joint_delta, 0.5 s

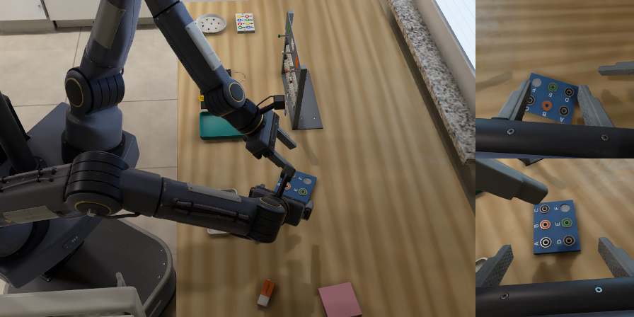R joints -30 74 -9 49 44 57 87, 571 231 93, -9 74 -67, 99 12 0, 110. L joints -11 20 -17 116 83 -20 98, 539 305 149, 65 23 -72, 34 -94 0, 60. Torso joints 437. Camera 772 -375 1028, -30 55 -78, 87 49 1

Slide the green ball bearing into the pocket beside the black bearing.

done
